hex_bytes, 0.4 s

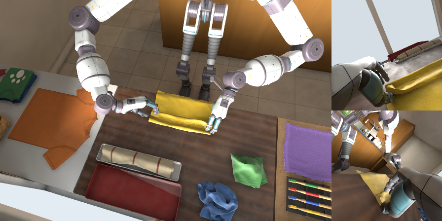R -149 991 489, 46 89 -9, 87 -43 23, 35, tips 21 30 153, 30 86 155, 6 86 154. L 161 993 409, -30 89 -33, 23 41 88, 35, tips 21 -30 153, 30 -86 155, 6 -85 155. Base. Camera 1812, -6 89 45, 100 7 0

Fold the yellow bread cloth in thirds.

81180A7EE800800800B568008008008008008008008008008028077EA800800800B47800800800800800800800800800800800800
